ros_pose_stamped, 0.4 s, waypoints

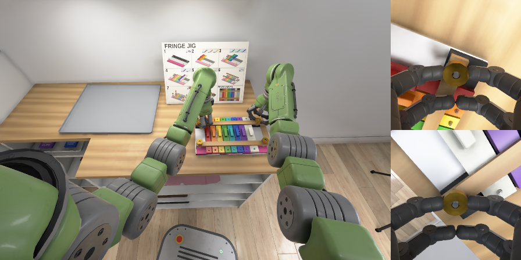R 686 -160 35, 0 0 -100, 35 94 0, 21, tips 19 -18 130, 18 18 130, -18 7 127, -18 -8 127. L 605 106 35, 0 0 -100, 81 58 0, 21, tips 19 18 131, 18 -19 131, -18 -8 127, -18 8 127. Base. Camera 107 17 658, 57 14 -81, 24 -97 0
right_pose: {position: {x: 0.6860, y: -0.1596, z: 0.0351}, orientation: {x: -0.179, y: -0.984, z: 0.000, w: 0.001}}
right_gripper: {position: 0.0207}
right_thumb: {thumb_x: 0.0186, thumb_y: -0.0185, thumb_z: 0.1303}
right_index: {index_x: 0.0184, index_y: 0.0182, index_z: 0.1304}
right_middle: {middle_x: -0.0184, middle_y: 0.0073, middle_z: 0.1268}
right_ring: {ring_x: -0.0184, ring_y: -0.0081, ring_z: 0.1270}
left_pose: {position: {x: 0.6048, y: 0.1062, z: 0.0346}, orientation: {x: -0.457, y: -0.889, z: 0.000, w: 0.001}}
left_gripper: {position: 0.0209}
left_thumb: {thumb_x: 0.0188, thumb_y: 0.0182, thumb_z: 0.1308}
left_index: {index_x: 0.0184, index_y: -0.0187, index_z: 0.1308}
left_middle: {middle_x: -0.0184, middle_y: -0.0083, middle_z: 0.1269}
left_ring: {ring_x: -0.0184, ring_y: 0.0082, ring_z: 0.1267}
base: {forward: 0.0000, left: 0.0000, turn_left: 0.000}

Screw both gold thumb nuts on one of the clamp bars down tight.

right_pose: {position: {x: 0.6860, y: -0.1598, z: 0.0350}, orientation: {x: -0.184, y: -0.983, z: 0.000, w: 0.001}}
right_gripper: {position: 0.0056}
right_thumb: {thumb_x: 0.0186, thumb_y: -0.0139, thumb_z: 0.1286}
right_index: {index_x: 0.0184, index_y: 0.0093, index_z: 0.1264}
right_middle: {middle_x: -0.0184, middle_y: 0.0087, middle_z: 0.1273}
right_ring: {ring_x: -0.0184, ring_y: -0.0096, ring_z: 0.1275}
left_pose: {position: {x: 0.5956, y: 0.1032, z: 0.0346}, orientation: {x: -0.676, y: -0.737, z: 0.000, w: 0.001}}
left_gripper: {position: 0.0070}
left_thumb: {thumb_x: 0.0189, thumb_y: 0.0133, thumb_z: 0.1288}
left_index: {index_x: 0.0184, index_y: -0.0082, index_z: 0.1259}
left_middle: {middle_x: -0.0184, middle_y: -0.0094, middle_z: 0.1269}
left_ring: {ring_x: -0.0184, ring_y: 0.0092, ring_z: 0.1272}
base: {forward: 0.0001, left: -0.0003, turn_left: 0.000}
